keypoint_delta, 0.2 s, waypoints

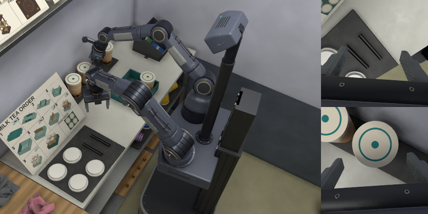R -269 1401 1431, -41 91 -4, -7 1 100, 106. L -190 1368 1094, 0 100 0, 96 0 28, 87. Base. Camera 1564, 7 77 63, 100 -9 0

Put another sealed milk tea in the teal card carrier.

R486501501499501501499500501 L500500500 B500500500
